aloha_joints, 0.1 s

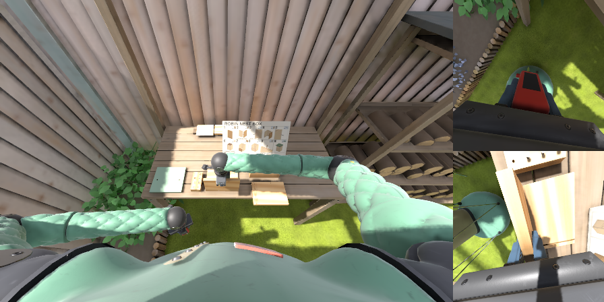R joints 49 28 -89 114 49 -88 -4, 516 29 862, 0 0 -100, 100 0 0, 16. L joints 24 57 -88 128 26 -78 -72, 302 229 760, -1 7 -100, 46 -88 -6, 42. Torso joints 891. Base. Head 0 52. Camera 136 4 1643, 61 0 -79, 0 -100 0
[0.417, 0.991, -1.534, 2.237, 0.455, -1.354, -1.248, 0.38, 0.856, 0.496, -1.549, 1.983, 0.861, -1.531, -0.072, 0.14, 0.891, 0.000, 0.000, 0.000, 0.000, 0.906]

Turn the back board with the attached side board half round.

[0.483, 1.009, -1.477, 2.274, 0.600, -1.409, -1.255, 0.29, 0.856, 0.497, -1.549, 1.984, 0.861, -1.531, -0.071, 0.00, 0.892, 0.000, 0.000, 0.000, 0.000, 0.905]
